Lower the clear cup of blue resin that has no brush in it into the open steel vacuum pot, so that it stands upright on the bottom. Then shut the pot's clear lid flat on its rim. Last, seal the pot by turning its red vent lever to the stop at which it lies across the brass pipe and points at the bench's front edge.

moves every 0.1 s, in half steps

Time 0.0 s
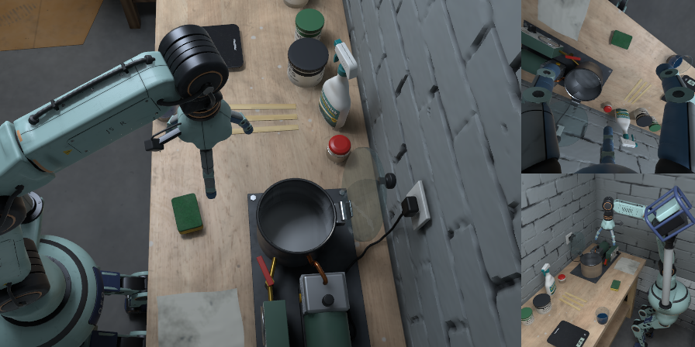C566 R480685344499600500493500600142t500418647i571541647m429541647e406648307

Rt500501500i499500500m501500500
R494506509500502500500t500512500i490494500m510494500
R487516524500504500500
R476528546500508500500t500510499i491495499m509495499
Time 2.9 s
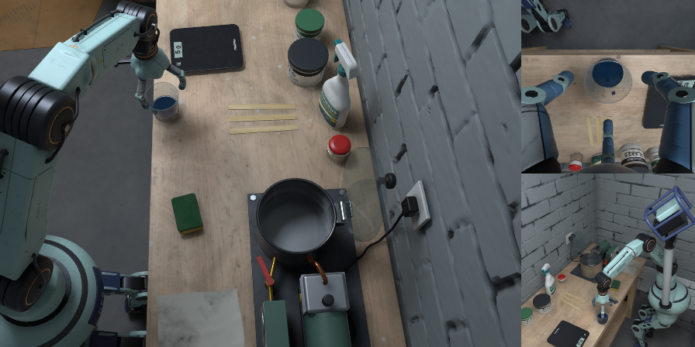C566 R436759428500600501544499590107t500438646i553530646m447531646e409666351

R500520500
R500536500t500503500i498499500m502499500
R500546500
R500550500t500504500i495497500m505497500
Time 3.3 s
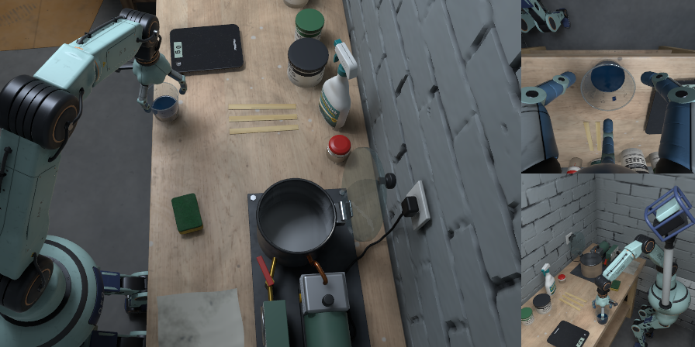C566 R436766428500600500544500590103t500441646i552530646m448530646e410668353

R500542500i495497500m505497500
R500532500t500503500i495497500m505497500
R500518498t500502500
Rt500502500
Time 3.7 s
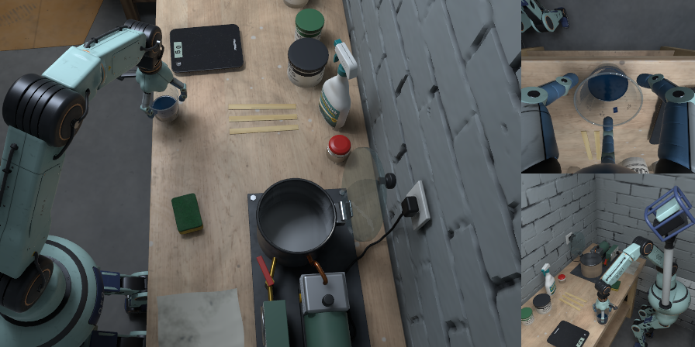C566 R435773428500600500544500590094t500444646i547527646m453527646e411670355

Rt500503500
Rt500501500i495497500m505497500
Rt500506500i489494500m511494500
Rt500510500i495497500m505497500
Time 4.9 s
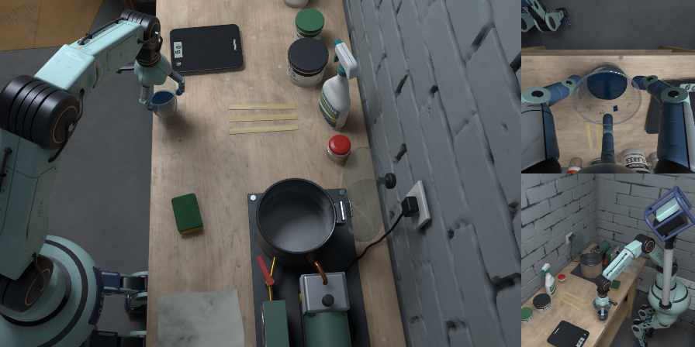C566 R436765428500600501544499590080t500450646i541523646m459523646e410667352

R511430488
R510444490
R506472493
R502490498
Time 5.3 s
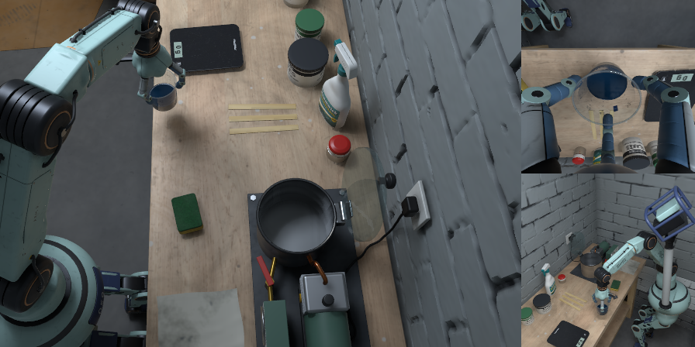C566 R438753426500600501544499590080t500450646i541523646m459523646e409664348

hold
hold
R508488489
R521476478
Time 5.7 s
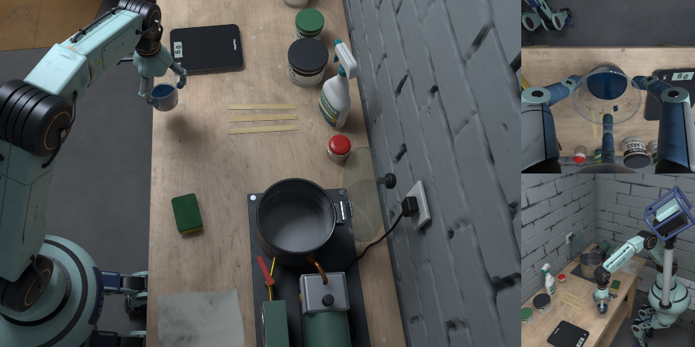C566 R439752425500600501544499590080t500450646i541523646m459523646e409663347

R534462464
R546450454
R554446446498502500500
R559446439
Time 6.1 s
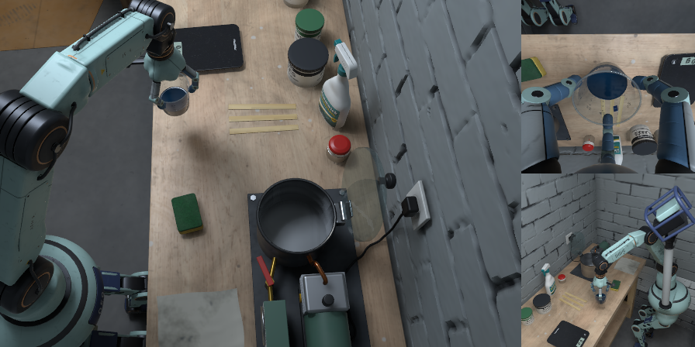C566 R450741414500600500545500589080t500450646i541523646m459523646e411659340

R562452437
R562458437
R562466435
R565474431
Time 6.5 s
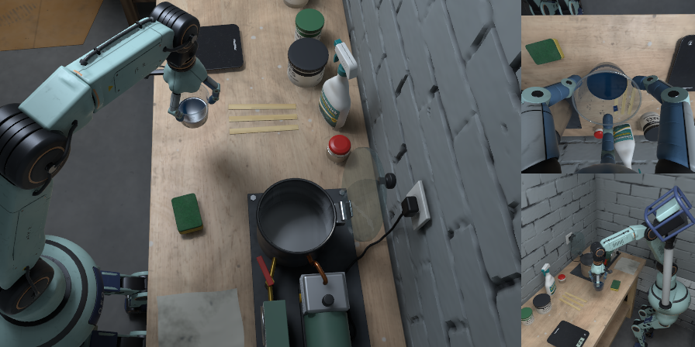C566 R464732399500600500545500589080t500450646i541523646m459523646e413656331

R569482430
R569486430
R572492427
R572498425
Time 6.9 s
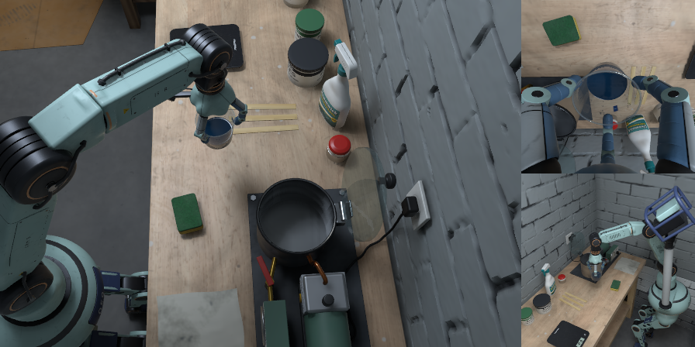C566 R480730383500600501545500589080t500450646i541523646m459523646e416656325

R572500427
R571500429
R572500427
R570500426
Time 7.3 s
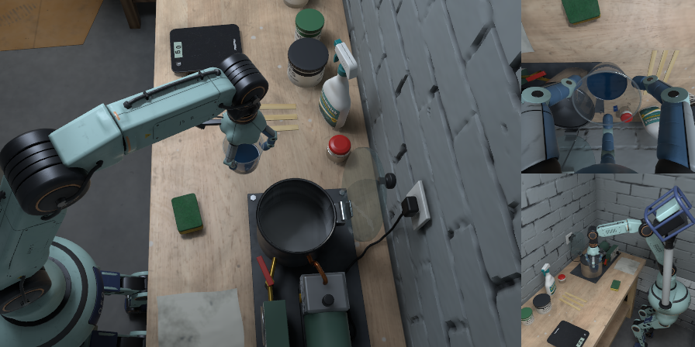C566 R494730369499600501545500589080t500450646i541523646m459523646e422658321

R570500426
R572500425
R572498427
R571500429
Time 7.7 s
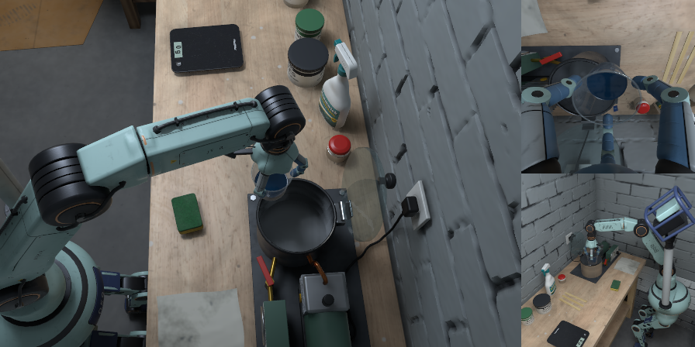C566 R510730353499600501545500589080t500450646i541523646m459523646e431662318

R567500432
R559500439
R542500455
R529500469
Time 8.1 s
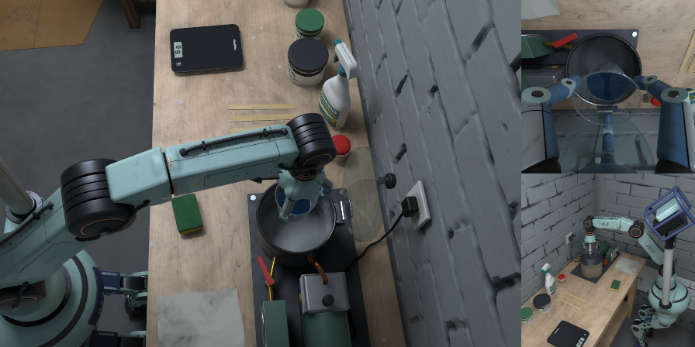C566 R523730339499600501545500589080t500450646i541523646m459523646e439669315

R515500485
hold
hold
hold
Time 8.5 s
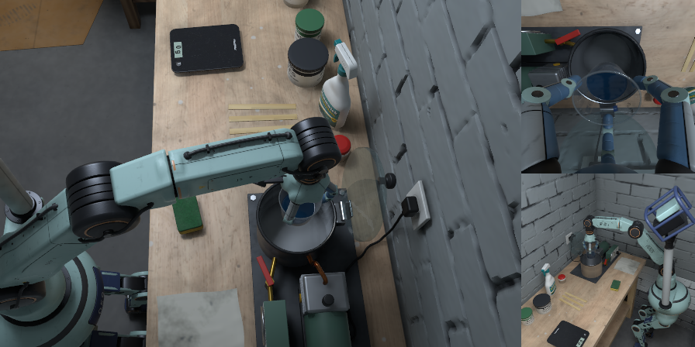C566 R524730338500600500545500589080t500450646i541523646m459523646e441670314

R498520500
R498544498
R498564498
R498578498
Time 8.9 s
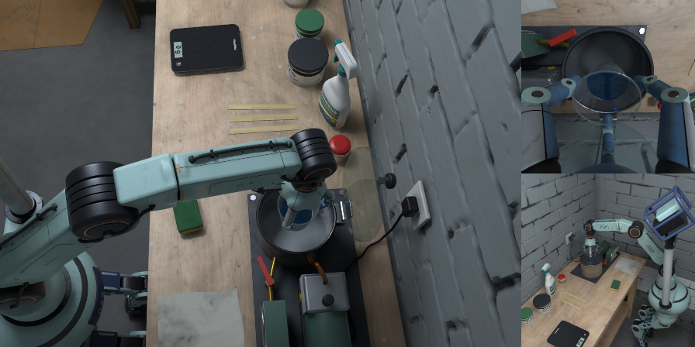C566 R524739337500600500545500589080t500450646i541523646m459523646e441670314

R500588500
R500586500
R500584500
R500580500
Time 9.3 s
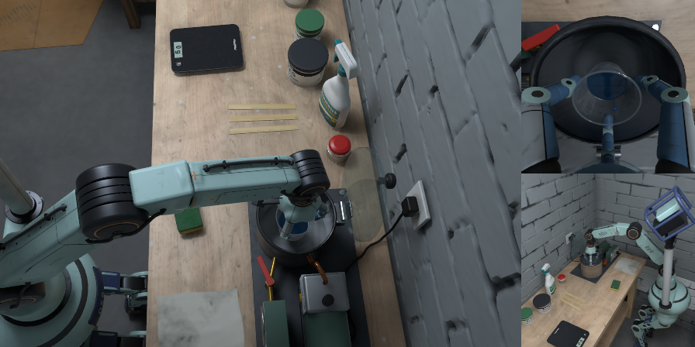C566 R524761337500600500545500589080t500450646i541523646m459523646e444673315

R500562500
R500540500
R498526500
R500518500t500507500i490495499m509494499
